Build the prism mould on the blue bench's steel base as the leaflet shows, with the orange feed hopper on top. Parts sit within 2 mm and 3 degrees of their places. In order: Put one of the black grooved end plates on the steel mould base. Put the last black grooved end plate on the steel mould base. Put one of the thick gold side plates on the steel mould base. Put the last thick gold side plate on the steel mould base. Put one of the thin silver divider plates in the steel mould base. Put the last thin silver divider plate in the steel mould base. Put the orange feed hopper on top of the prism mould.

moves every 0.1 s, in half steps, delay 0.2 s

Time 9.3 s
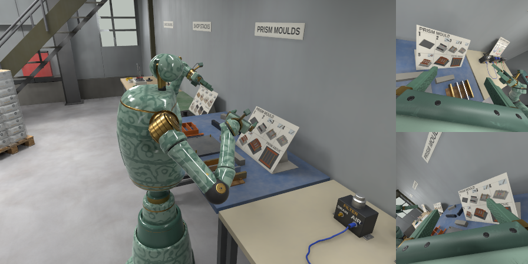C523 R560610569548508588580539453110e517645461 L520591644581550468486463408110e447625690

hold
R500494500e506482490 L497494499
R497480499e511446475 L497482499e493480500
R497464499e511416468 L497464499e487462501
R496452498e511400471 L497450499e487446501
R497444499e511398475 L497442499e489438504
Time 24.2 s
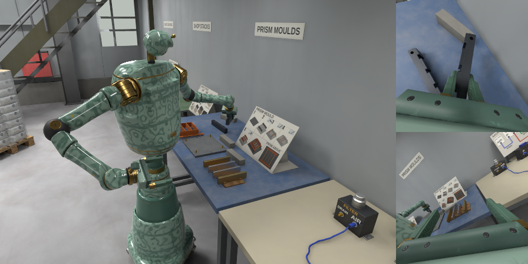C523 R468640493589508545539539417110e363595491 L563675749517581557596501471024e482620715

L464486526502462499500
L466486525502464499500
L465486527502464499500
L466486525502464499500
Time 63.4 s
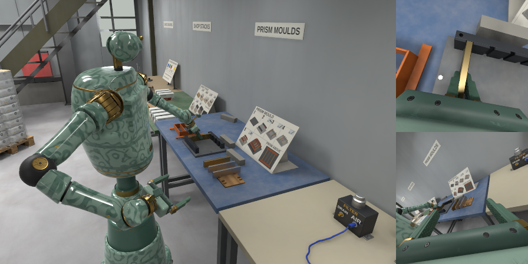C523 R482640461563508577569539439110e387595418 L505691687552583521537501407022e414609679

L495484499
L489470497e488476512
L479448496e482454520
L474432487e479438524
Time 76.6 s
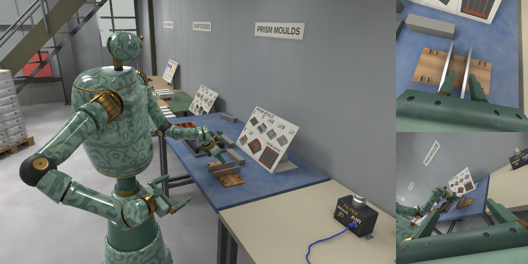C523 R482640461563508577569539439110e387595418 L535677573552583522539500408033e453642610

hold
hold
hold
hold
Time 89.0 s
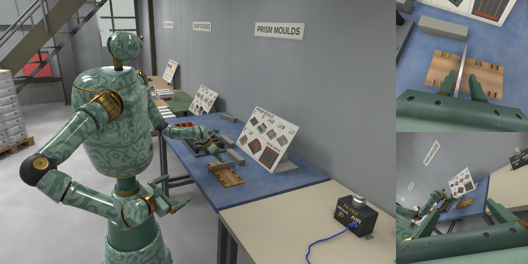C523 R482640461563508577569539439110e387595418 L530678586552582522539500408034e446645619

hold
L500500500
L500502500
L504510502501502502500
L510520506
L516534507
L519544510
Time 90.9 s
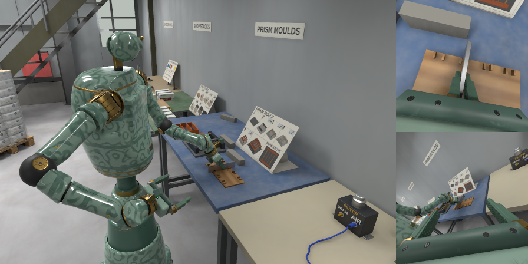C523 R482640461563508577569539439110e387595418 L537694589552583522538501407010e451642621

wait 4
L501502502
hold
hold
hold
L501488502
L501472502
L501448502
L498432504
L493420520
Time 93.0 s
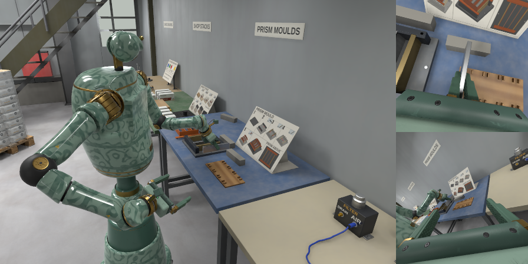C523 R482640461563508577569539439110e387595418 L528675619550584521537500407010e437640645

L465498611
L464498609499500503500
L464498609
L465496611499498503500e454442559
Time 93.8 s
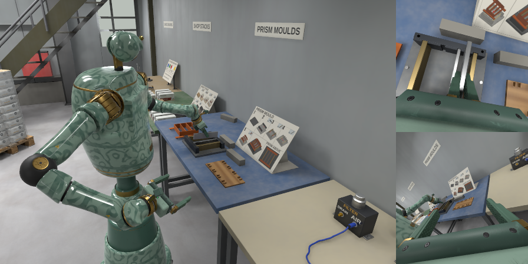C523 R482640461563508577569539439110e387595418 L514675662547586519538500407010e419621671

L488510535501500502500e490492506
L492508514
L498500504
hold
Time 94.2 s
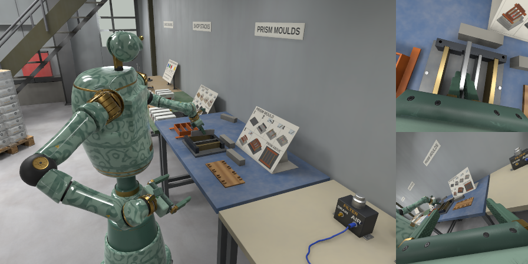C523 R482640461563508577569539439110e387595418 L510677675546587519538500407010e415614676

hold
hold
L498500497
L496502498
L496504498499500498500
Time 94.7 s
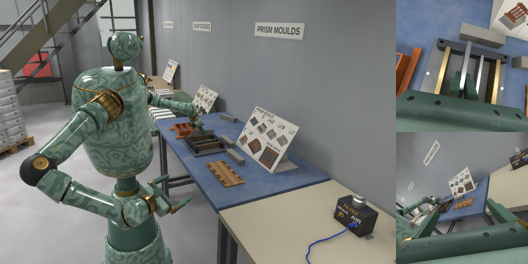C523 R482640461563508577569539439110e387595418 L510678676546587519538501407010e415615675

L496504498
L496506498
L499506498
L502506499
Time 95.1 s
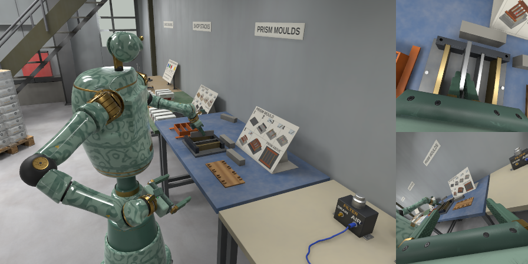C523 R482640461563508577569539439110e387595418 L509679675546587519538500407010e414616675

L503506501502500499500
L503504501502500496500
L503502501501500495500
L500502500501500495500
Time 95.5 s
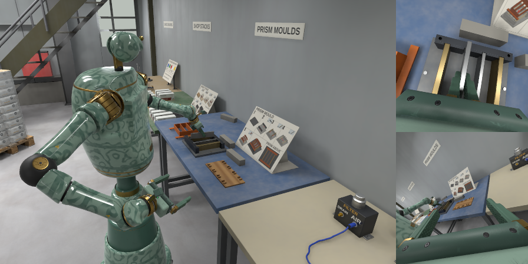C523 R482640461563508577569539439110e387595418 L510681676547586520538500407010e414617674

L500502500501500495500
L500502500501500495500
L500502500502500496500
L497504499502500496500
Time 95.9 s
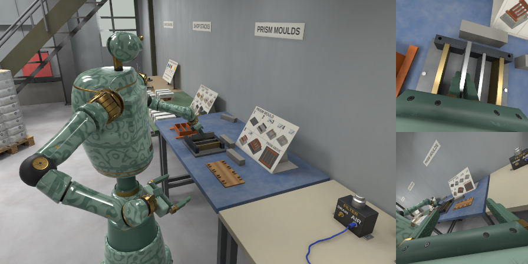C523 R482640461563508577569539439110e387595418 L510682676550584520538500407010e413618673

L497506499502500496500
L497508499
L499508498
L499508498
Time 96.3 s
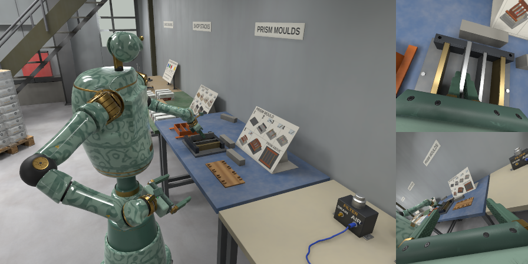C523 R482640461563508577569539439110e387595418 L510684676552583522538500407010e412620672

L499508498
L497508499
L497506499
L499506498
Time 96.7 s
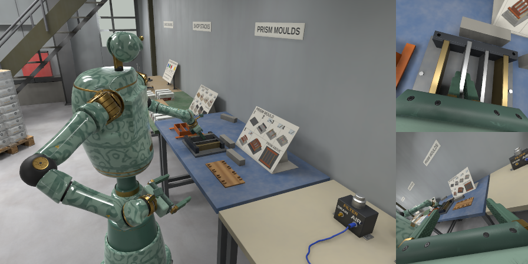C523 R482640461563508577569539439110e387595418 L510687676552583522538500407010e412621671

L499508498
L499508498
L499508498
L499508498
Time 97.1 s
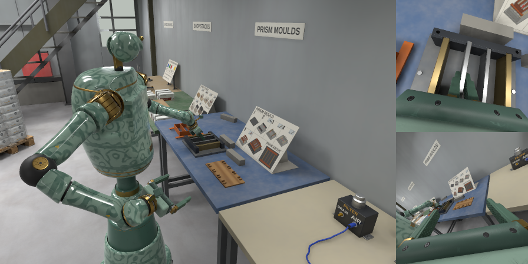C523 R482640461563508577569539439110e387595418 L510689676552583522538500407010e412622670

L499508498
L500506500e498510489
L499508498e498510489
hold
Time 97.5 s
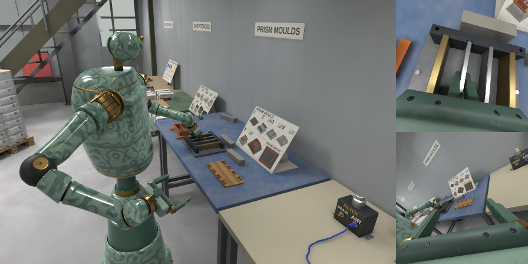C523 R482640461563508577569539439110e387595418 L510691676552583522538501407010e413623669

hold
hold
hold
L499504498499500498520
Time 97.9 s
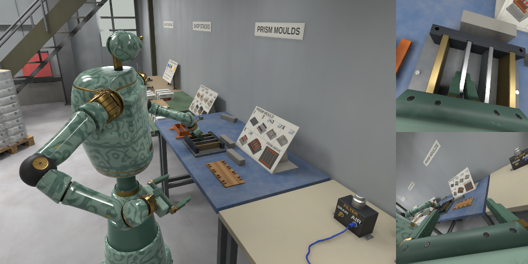C523 R482640461563508577569539439110e387595418 L510691676552583522538501407010e412624668

L500502500
L500500500
L497494499
L492482498
L488468495
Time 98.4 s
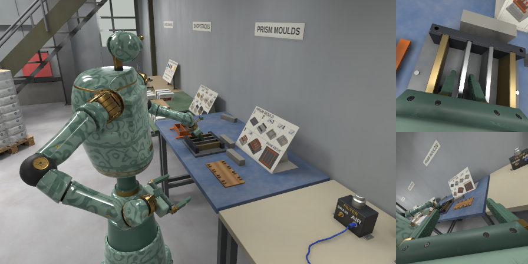C523 R482640461563508577569539439110e387595418 L510691675553582521537500407030e412624668

L482446492
L475432494500498500504e472466523
L470438508500486500500
L469456527501474502504
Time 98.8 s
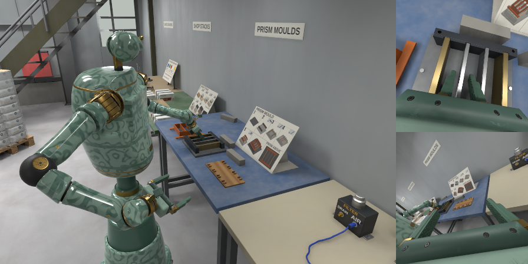C523 R482640461563508577569539439110e387595418 L507683674553582522538500407033e407618672

L474476538501466502500
L480492544500462500504
L479500547500460500500
L479500547500460500505e501524481
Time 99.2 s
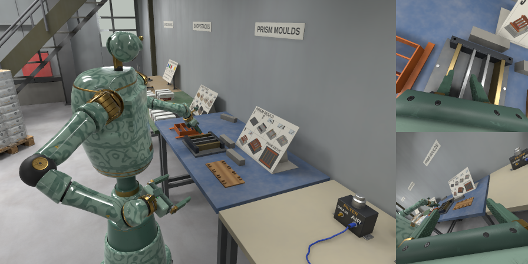C523 R482640461563508577569539439110e387595418 L501675680548582531554500416042e404618672

L478502545500462500500e504526479
L478500545501462502504
L478500545501460502500
L480500544500460500504
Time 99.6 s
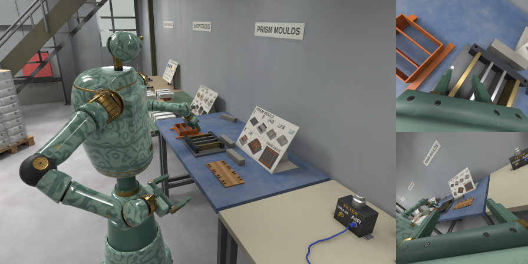C523 R482640461563508577569539439110e387595418 L496675689537582543576499435051e404622668

L480500544500462500500
L479500543501462502504
L477500544501462502500
L477500544500460500505
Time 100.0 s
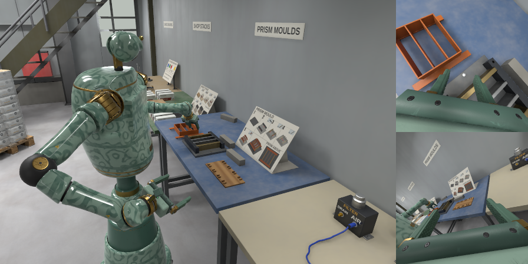C523 R482640461563508577569539439110e387595418 L492675699524583551591499459059e407626666

L478500541500460500500e525520483
L478500541501462502504e528518484
L478498541503462501500
L478500541502462499504
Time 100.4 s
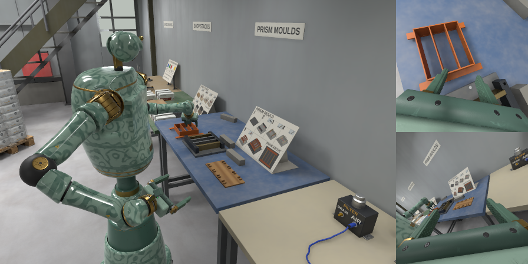C523 R482640461563508577569539439110e387595418 L488675707510583555599499483064e411629664

L478500541500462500500
L478502541500462500503
L479504540501466502500
L482508536501472502500
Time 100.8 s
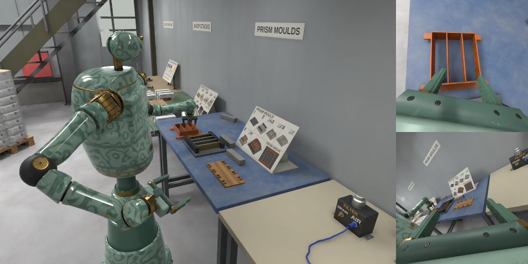C523 R482640461563508577569539439110e387595418 L482675717492583556599499515075e419631662

L485512530500480500500
L488514523502488499500
L494508513
L498502504500500500504
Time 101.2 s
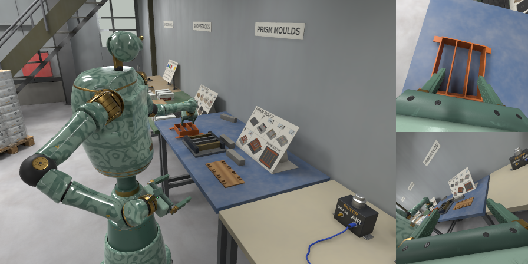C523 R482640461563508577569539439110e387595418 L479677723482583553595500532075e423630662

L500500500
L500500500500500500500
L500500500500500500497
hold
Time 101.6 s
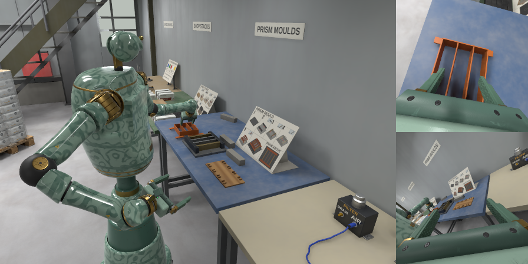C523 R482640461563508577569539439110e387595418 L478678725481582553594500534079e424629663

hold
L497506506
L494518513
L489530518502500499500
